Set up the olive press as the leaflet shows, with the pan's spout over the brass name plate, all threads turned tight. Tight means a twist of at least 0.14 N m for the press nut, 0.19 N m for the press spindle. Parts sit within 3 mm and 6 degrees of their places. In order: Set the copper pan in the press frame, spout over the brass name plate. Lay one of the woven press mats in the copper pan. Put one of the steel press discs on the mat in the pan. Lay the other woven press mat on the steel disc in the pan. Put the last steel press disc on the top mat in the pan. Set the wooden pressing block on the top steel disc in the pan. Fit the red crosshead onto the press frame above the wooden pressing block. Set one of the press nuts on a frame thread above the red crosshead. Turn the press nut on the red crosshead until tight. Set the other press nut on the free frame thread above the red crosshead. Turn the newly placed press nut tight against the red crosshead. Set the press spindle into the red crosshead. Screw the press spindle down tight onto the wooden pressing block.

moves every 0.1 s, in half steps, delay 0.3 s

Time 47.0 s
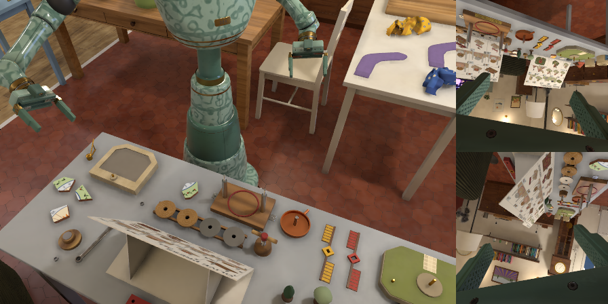C547 R373661429570543443540542582110e363610521 L570676509495549413599489489110e544628620

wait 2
L498500493500504497500
L494502482499508494500
L488502470499514492500e510514475
L484502459497520488500e513518464
L479502448495526484500e519522456
L475502438495532481500e526522447
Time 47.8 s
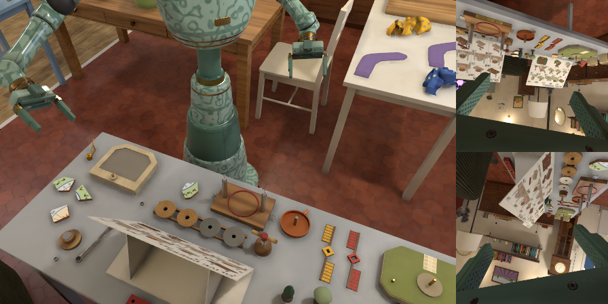C547 R373661429570543443540542582110e363610521 L569676508494549413598487486110e545628619

L471498429493538477500e532522436
L469492423489544471500e534520427
L465488417489548466500e538518418
L464482413487552462500e544512410
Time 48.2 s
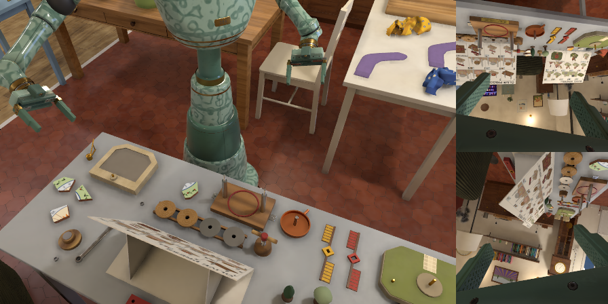C547 R373661429570543443540542582110e363610521 L564677497483547414592476469110e549633609

L468478411482556458500e548504403
L472472412480560454500
L477466416478562450500
L483460421476564446500
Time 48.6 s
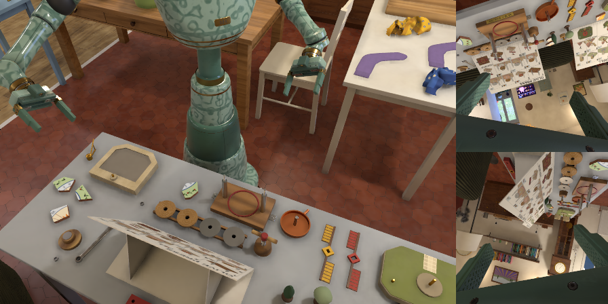C547 R373661429570543443540542582110e363610521 L556674477462546420562448441110e559637587

L491454424473566444500e554462392
L501448430473568441500e555450393
L516444437473566441500e553438397
L527440442474566442500e548428403
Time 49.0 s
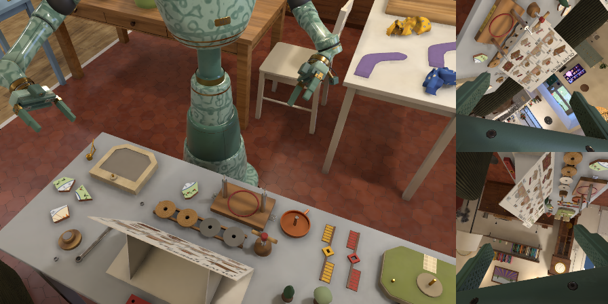C547 R373661429570543443540542582110e363610521 L552668461447550431515425435110e566634570

L539434450475564440500e543420409
L550428455477562442500e538414418
L559422463477558444500e534410430
L565418469481556447500e530406439
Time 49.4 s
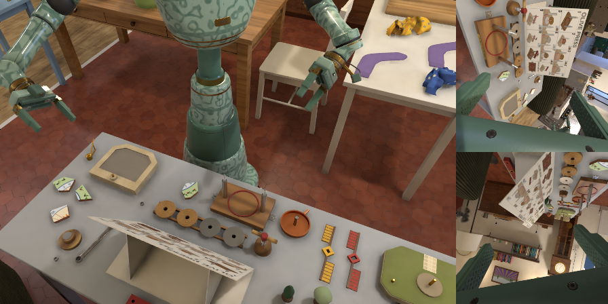C547 R373661429570543443540542582110e363610521 L554657447441562448453421461110e577621547

L570414476484552449500e525404448
L572410483486548453500e520408458
L571410487488542457500e516412467
L566412493489538461500e512418474
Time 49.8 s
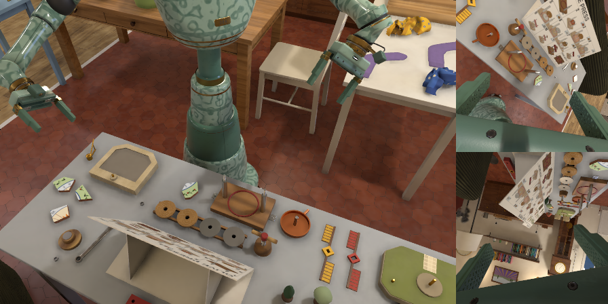C547 R373661429570543443540542582110e363610521 L566641438450577461416446503110e585602532

L562418498491532465500e509426482
L556424500493528469500e505434486
L546432503497524475500e502440491
L539444505498518480500
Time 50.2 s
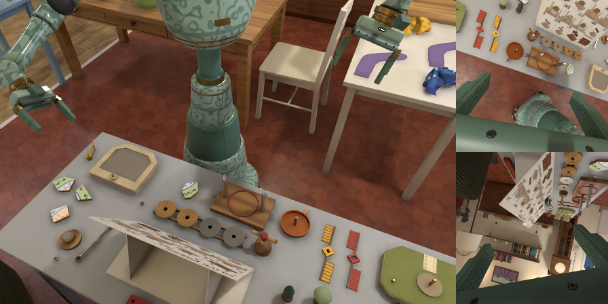C547 R373661429570543443540542582110e363610521 L581622435464587467410477537110e588584524

L529454505497514485500
L519470505499508489500
L510484503499504494500
hold
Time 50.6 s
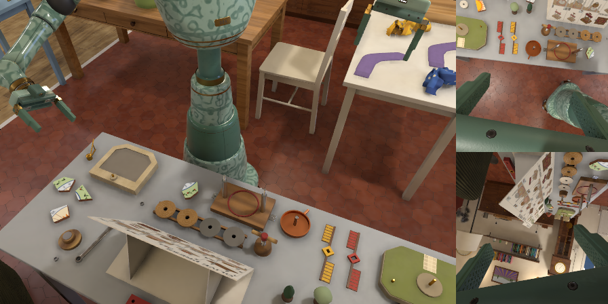C547 R373661429570543443540542582110e363610521 L593607435476592469416496554110e589570522

hold
L500500500
R503498500
R508494496500500497500
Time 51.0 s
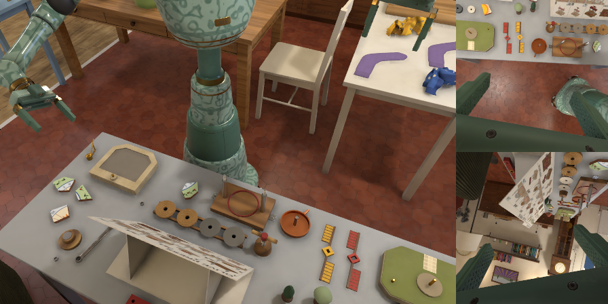C547 R373661429570543443540542582110e363610521 L595604436478593469418500557110e589568522

R515488491499502492500
R525482484498502486500
R536476477499504482500e503504492
R545468472501504476500e503502490
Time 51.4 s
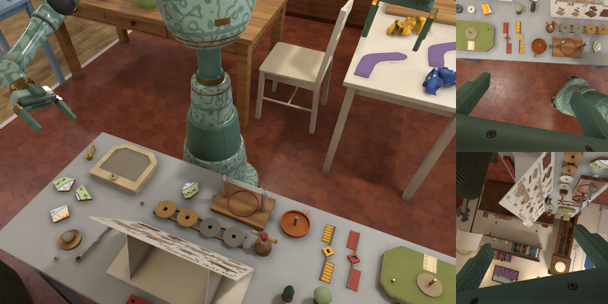C547 R374660428571542443541541581110e363611521 L595604436478593469418500557110e589568521

R553458468501504470500e505506486
R561448464501504463500e509510485
R569442463502502458500e512510484
R575432462506502454500e513512480
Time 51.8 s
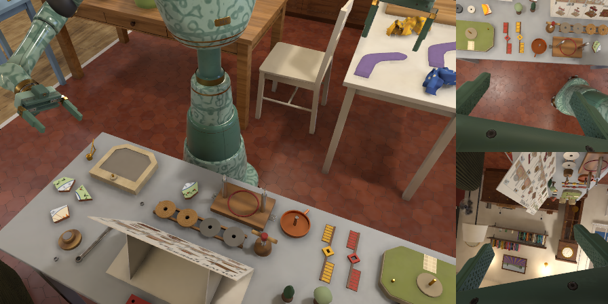C547 R384653422576528441550533580110e365612518 L595604436478593469418500557110e589568521

R579422463508500448500e514514478
R583414465511498440500e517514475
R584406467515494435500e519514472
R585398470517490432500e519514469
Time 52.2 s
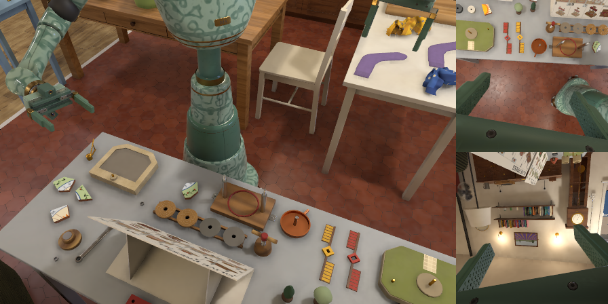C547 R397641415580507441558514580110e366614515 L595604436478593469418500557110e589568521

R584392474522484429500e520514468
R582388480529478424500e521512466
R578384485531472421500e525510464
R576384491535464419500e527510462
